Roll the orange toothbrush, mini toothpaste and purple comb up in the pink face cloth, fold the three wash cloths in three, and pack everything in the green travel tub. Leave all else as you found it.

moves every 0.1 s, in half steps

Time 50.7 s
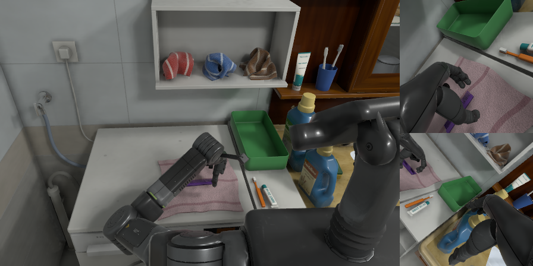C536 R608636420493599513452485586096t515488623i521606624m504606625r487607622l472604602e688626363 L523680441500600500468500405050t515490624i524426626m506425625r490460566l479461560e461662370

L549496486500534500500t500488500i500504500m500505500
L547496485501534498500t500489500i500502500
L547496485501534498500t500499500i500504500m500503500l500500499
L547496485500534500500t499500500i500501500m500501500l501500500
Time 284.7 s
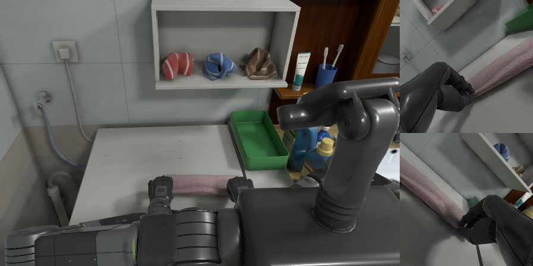C536 R534689430495580560480440577000t515541624i522555626m504553626r487551622l472552610e613648413 L479689430497580560504561420000t514460625i522448626m504447625r487449622l472448609e424636336

R503498503494500498500t500488500i499514501m500513499r500514500l500517500 L496498501496498501500t500511500i499487501m500489500r500484500l499485501
R503498503494500498500t500486500i499511499m500513499r501508499l501513500 L498498501496498501500t501513500i498484500m500487500r500488500l500489500
R502498501494500500500m500507500r501505499l501506499 L502496501494500500500t500509500i499491499m500493500l501494499
R502496499494500500500t500497500i500501499m500502500 L502496501494500500500t500503500i499497499l501496499
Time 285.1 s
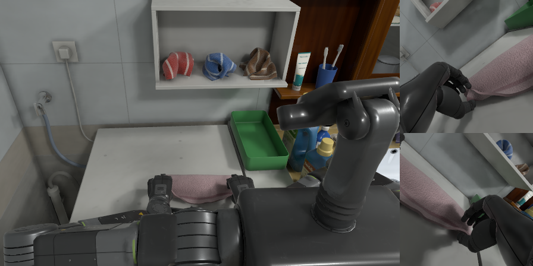C536 R535689431496582557480443580024t515527624i521566625m504566625r488564622l472568610e614647413 L479688430497582557505557418024t515473624i521433625m504434625r487435622l472435609e424635336

R502498499494500498500 L502498501494500498500i500502499
R502498501496500499500 L502498499496500499500t500499500
Rt500501500 L502496499498500501500i500501500
hold
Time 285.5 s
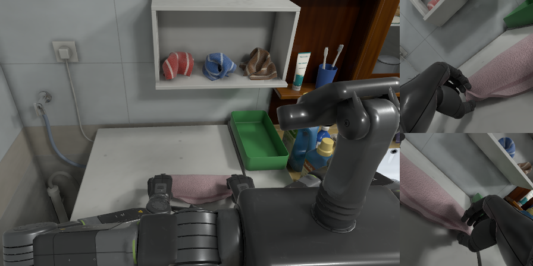C536 R535689430496583555480445581023t515528624i521566625m504565625r488566622l472568609e614647413 L479688430497583555505555417023t515472624i521435625m504434625r487434622l472432609e424634336

L502498501
R502498499
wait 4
L502500501
R502500501
hold
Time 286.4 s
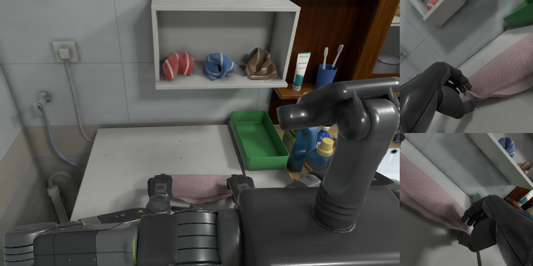C536 R535689430496583555480445581022t515528624i521566625m504565625r488566622l472568609e614647413 L479689430496583555505555417023t515472624i521435625m504434625r487434622l472432609e424634336

R502498501
hold
R500498500498500499500 L502498499498500499500
R501500498494500500500 L502498499496500499500
R502500494490500499500 L503498497490500499500
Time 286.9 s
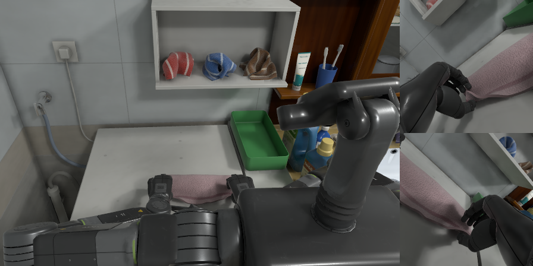C536 R535689430496584553480447582022t515528624i521566625m504565625r488566622l472568609e614647413 L479689430497584554505554416023t515472624i521435625m504434625r487434622l472432609e424634336

R504500493485500500500 L502498492485500500500
R503500490480500499500 L501498490480500499500
R503500488475500500500 L501500490475500500500
R504500486473500499500e508496502 L501500490473500499500
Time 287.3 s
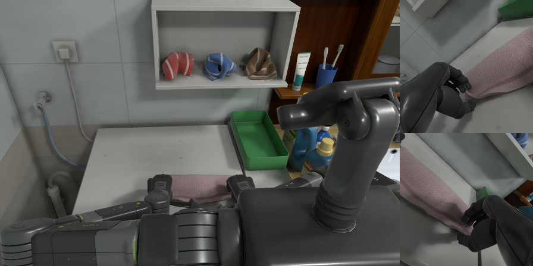C536 R535689428497591541480459589022t515528624i521566625m504565625r488566622l472568609e616648413 L479689427497591542505542409023t515472624i521435625m504434625r487434622l472432609e423632337

R504502486473500499500e508494502 L501500488473500499500
R503500488473500499500 L501500488473500499500
R504498486471500499500 L503498490473500499500
R503496488471500499500 L503496490473500499500
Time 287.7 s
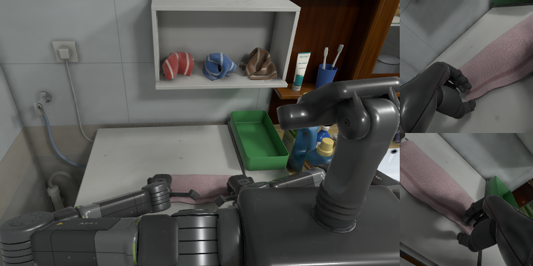C536 R535690424498598522479478595022t515528624i521566625m504565625r488566622l472568609e618647413 L479690424498597523505523403023t515472624i521435625m504434625r487434622l472432609e423630338

R503492490473500499500 L502494492473500499500
R501484496480500499500 L503486495478500498500
R502472501488500499500 L504474501486500498500
R502464507492500498500 L501466504492500500500
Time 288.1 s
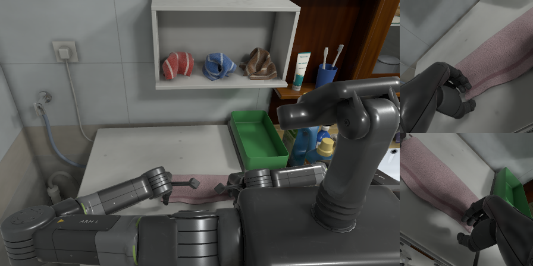C536 R535687423499600507479493598022t515528624i521566625m504565625r488566622l472568609e619646414 L479687423500600508506508400023t515472624i521435625m504434625r487434622l472432609e423630341

R502460509494500498500 L500460506494500500500
R500462516496500501500e499474510 L502462515494500498500
R500468525496500501500 L502466523496500499500
R502476533 L503472530496500501500
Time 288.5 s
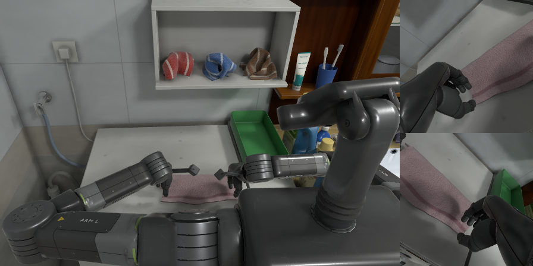C536 R535680426499600503479497598022t515528624i521566625m504565625r488566622l472568609e619641415 L479680426500600504505504400023t515472624i521435625m504434625r487434622l472432609e424629344

R501480537496500499500 L502478533496500501500
R501484537 L503482536e510506534
R500484533498500501500 L502484533498500499500
R502486525 L500486525
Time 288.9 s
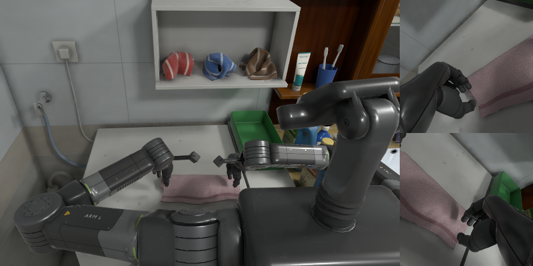C536 R535676434500600501479499598022t515528624i521566625m504565625r488566622l472568609e619639416 L479676433500600501505501400023t515472624i521435625m504434625r487434622l472432609e425631351

R502490517 L502490515498500499500
R502494509500500500500 L502492507
hold
hold
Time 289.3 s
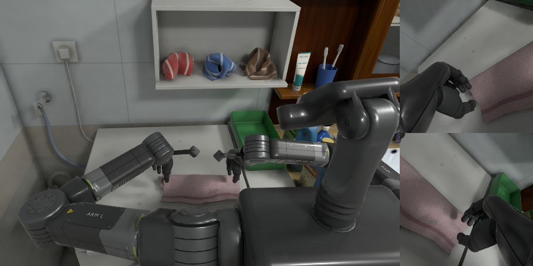C536 R535675437499600500479500598022t515528624i521566625m504565625r488566622l472568609e619638416 L479675435500600500505500400023t515472624i521435625m504434625r487434622l472432609e426632353

L502498499
hold
hold
hold
R501498496
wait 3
R502500501t500494500i500506500m500506500r500506500l500506500 L502498501t500506500i500494500m500494500r500494500l500494500
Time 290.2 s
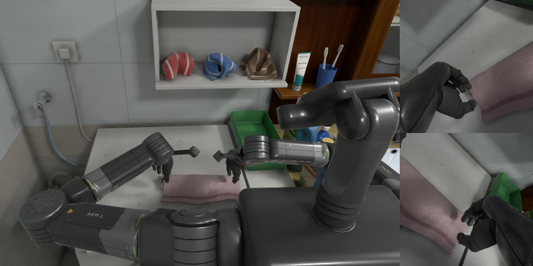C536 R535675436499600500479500598022t515528624i521566625m504565625r488566622l472568609e619638416 L479675435500600500505500400023t515472624i521435625m504434625r487434622l472432609e426632353

R503500503t500488500i500512500m500512500r500510500l500511500 L501500502t500512500i500488500m500489500r500490500l500488500
R502502507500502500500t500483500i500516500m500516500r500514500l500516500 L502504507t500516500i500484500m500485500r500483500l500483500
R501504511t500482500i500518500m500517500r500517500l501515500 L502506509t500518500i500482500m500483500r501486500l500482500
R499506512500502500500t500481500i500518500m500518500r500519500l501514499 L501506511t500519500i500482500m500482500r500482500l500483498
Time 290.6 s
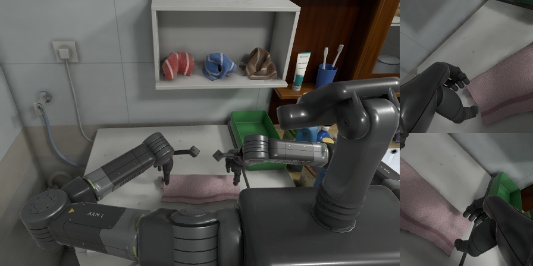C536 R535676438500600500480500598054t515513624i521582625m504581625r488580622l472584609e619638416 L479676437500600500505500400053t515487624i521419625m504419625r487419622l472415609e427633354

R501506513500502500500 L501504511m500486500r500486499
R501506511500504500500r500508499l500507498 L501504511m500492500
R501506511 L503504511
R501506511500502500500 L501506511i500499500
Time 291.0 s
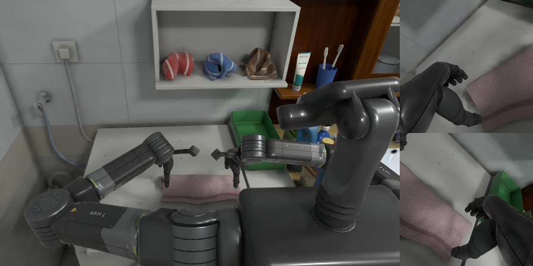C536 R534678441500600500482500598079t515499624i521594625m504594625r488594622l473594607e618639416 L479678440500600500505500400080t515501624i521406625m504406625r487405621l473406607e428634356

R501506513500502500500 L501506511
R501506513 L501506511
R501504511500502500500 L502504509
R502504509 L502504507
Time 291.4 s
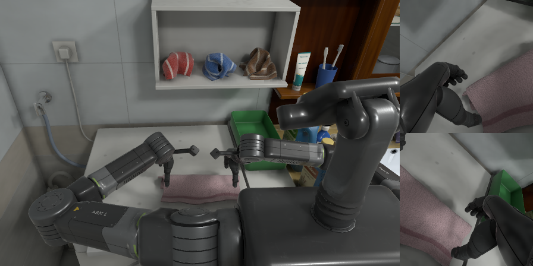C536 R534680444500600499483501599080t515499624i521594625m504594625r488595621l473596607e618639416 L479680442500600500505500400080t515501624i521406625m504406625r487405621l473406607e428635357

R501502504
L502500501
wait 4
L502496499
hold
hold
R502506499 L501504496
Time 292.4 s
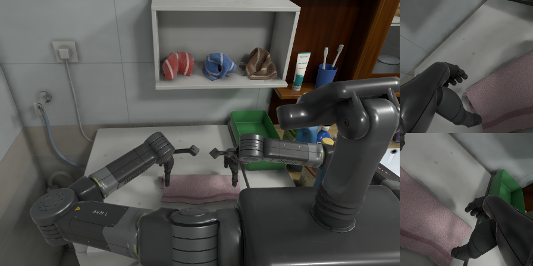C536 R534680444500600500484500599080t515499624i521594625m504594625r488595621l473596607e618640416 L479680443500600500505500400080t515501624i521406625m504406625r487405621l473406607e429636358

R502514499e498502499 L501514496
R502522499e499504498 L502522499
R502526501 L502526499
R502528499 L502526499
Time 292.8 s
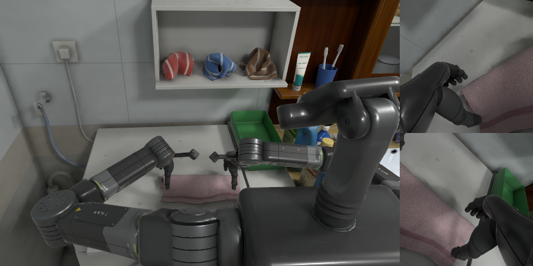C536 R534685445500600500484500599080t515499624i521594625m504594625r488595621l473596607e618641415 L478685443500600500506500400080t515501624i521406625m504406625r487405621l473406607e429637357

R503528497 L502526499
R501522498 L502522499
R501518498 L502518499
R501510498 L501510498
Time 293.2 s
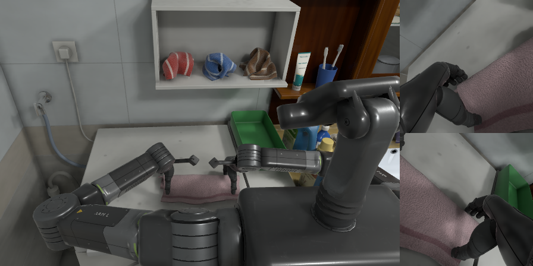C536 R534690445500600499484501599080t515499624i521594625m504594625r488595621l473596607e618644414 L479690443500600500505500400080t515501624i521406625m504406625r487405621l473406607e429639357

R502502499
hold
L502496499
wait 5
Rt500506500i500495500m500495500r500494500l500499501 Lt500495500i500505500m500505500r500506500l500505502
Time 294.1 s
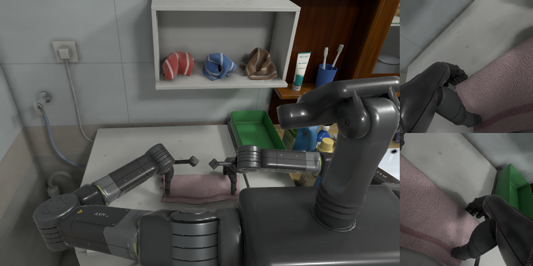C536 R534691445500600500484500599080t515499624i521594625m504594625r488595621l473596607e618644414 L478691443500600500505500400080t515501624i521406625m504406625r487405621l473406607e430639357

hold
Ri500495500m500495500r500494500l500498501 Lt500495500i500505500m500505500r500506500l500505501
Rt500505500i500495500m500495500r500494500l500495502 Lt500495500i500505500m500505500r500506500l500504500
Rt500505500i500495500m500495500r500495500l500495502 Lt500495500i500505500m500505500r500506500l500504500
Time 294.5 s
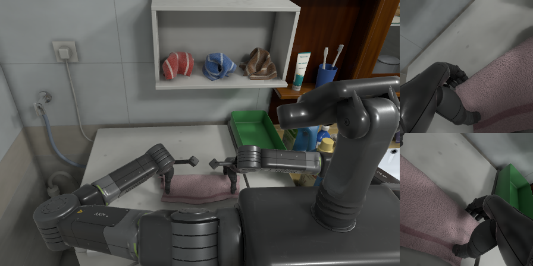C536 R534691445500600500484500599066t515506624i521587625m504587625r488586621l473592608e618644414 L479691443500600500505500400067t515495624i521413625m504412625r487413621l473413609e430639357

Rt500505500i500495500m500495500r500495500 Li500505500m500505500r500506500l500505500
Rt500505500i500495500m500495500r500495500l500495500 Lt500496500i500505500m500505500r500505500l500505500
Rt500505500i500495500m500495500r500495500l500497500 Lt500496500i500505500m500505500r500505500l500505500
Rt500505500i500495500m500495500r500495500l500497500 Lt500495500i500505500m500505500r500505500l499504500
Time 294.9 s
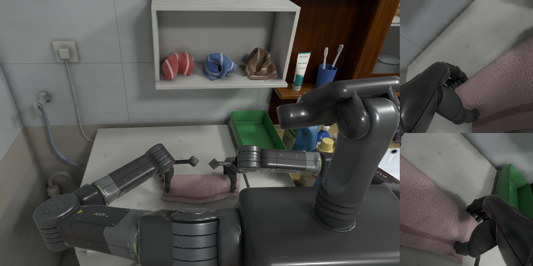C536 R534691445500600500484500599056t515511624i521582625m504582625r488581621l473585609e618644414 L479691443500600500505500400058t515491624i521418625m504417625r487419621l473419609e430639357

Rt500504500i500495500m500495500r500495500l500496500 Lt500495500i500505500m500505500r500505500l499505500
Rt500504500i500495500m500495500r500495500 Lt500496500i500505500m500505500r500505500l500505500
Rt500504500i500495500m500495500r500495500l500496500 Lt500496500i500505500m500505500r500505500l500505500
Rt500504500i500495500m500496500r500495500l500497500 Lt500496500i500505500m500505500r500505500l500505500
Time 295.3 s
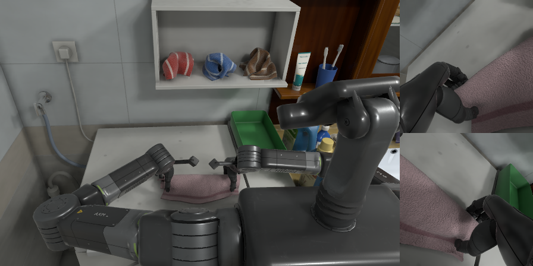C536 R534691445500600500484500599044t515516624i521575625m504575625r488574621l473581610e618644414 L479691443500600500505500400046t515485624i521424625m504424625r487426621l472425609e430639357

Rt500504500i500495500m500496500r500495500l500497500 Lt500495500i500505500m500505500r500505500l500505500
Rt500504500i500495500m500496500r500496500l500497500 Lt500495500i500505500m500505500r500504500l500505500
Rt500504500i500495500m500496500r500496500l500497500 Lt500495500i500505500m500505500r500504500l500505500
Rt500504500i500494500m500496500r500496500l500496500 Lt500495500i500505500m500505500r500504500l500505500
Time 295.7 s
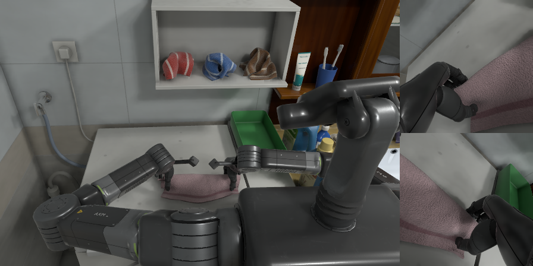C536 R534691445500600500484500599035t515520624i521570626m504570625r488569621l473577609e618644414 L479691443500600500505500400035t515480625i521430626m504430625r487431621l472431609e430639357

Rt500504500i500494500m500496500r500496500 Lt500495500i500505500m500505500r500504500l500505500
Rt500504500i500494500m500496500r500496500l500496500 Lt500495500i500506500m500505500r500504500l500505500
Rt500505500i500494500m500496501r500496500l500496500 Lt499495500i500506500m500505500r500504500l500505500
Rt500505500i500493500m500496501r500496500l500496500 Lt499494500i500506500m500506500r500504500l500505500
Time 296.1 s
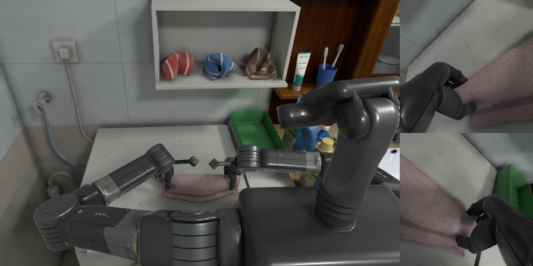C536 R534691445500600500484500599026t515523625i521564626m504566625r488564621l473572609e618644414 L479691443500600500505500400025t515476625i521436626m504435626r487436621l472438609e430639357

Rt500505500i500493499m500495500r500496500l500496500 Lt499494500i500507500m500506500r500504500l500505500
Rt500506500i500492499m500494500r500496500l500495500 Lt500493500i500507500m500506500r500504500l500505500
Rt500506499i500492499m500494499r500496500l500495500 Lt500493499i500508499m500506499r500504500l500505500
Rt500507500m500494500r500496500l500495500 Lt500492499i500509499m500507499r500504500l500505500
